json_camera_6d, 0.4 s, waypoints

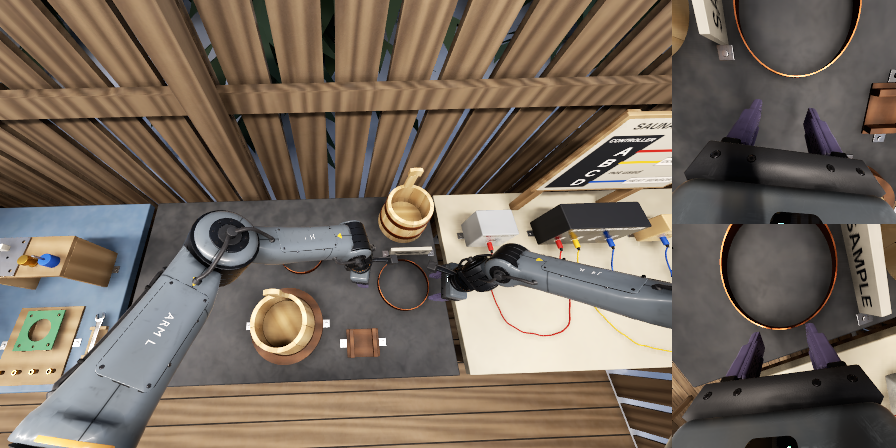R 311 198 834, -21 37 91, 18 -90 40, 60. L 93 162 850, 20 43 88, -17 90 -40, 60. Base. Head 0 66. Camera 1708, 0 -41 -91
{"right": {"position": [0.311, 0.198, 0.834], "rotation": [-0.962, -0.244, -0.123, 0.177, -0.898, 0.404], "gripper": 0.060}, "left": {"position": [0.093, 0.162, 0.850], "rotation": [0.964, 0.069, -0.256, -0.171, 0.901, -0.400], "gripper": 0.060}, "base": [0.000, 0.000, 0.000], "head": [-0.001, 1.152]}

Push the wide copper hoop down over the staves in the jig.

{"right": {"position": [0.309, 0.198, 0.835], "rotation": [-0.962, -0.245, -0.124, 0.177, -0.898, 0.403], "gripper": 0.060}, "left": {"position": [0.092, 0.161, 0.850], "rotation": [0.965, 0.070, -0.255, -0.171, 0.900, -0.400], "gripper": 0.060}, "base": [-0.005, -0.038, 0.035], "head": [0.000, 1.152]}
